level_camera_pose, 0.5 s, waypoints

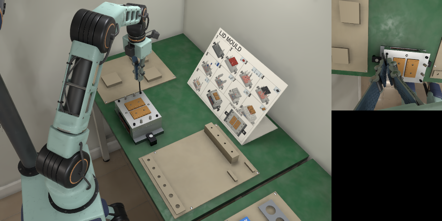R -98 881 1013, 0 100 0, 76 0 -64, 4. Base. Camera 1059, 1 73 68, 100 -1 0
R476720503500600500576500436004 B500500500

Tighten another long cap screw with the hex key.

R476722503500600500568500427000
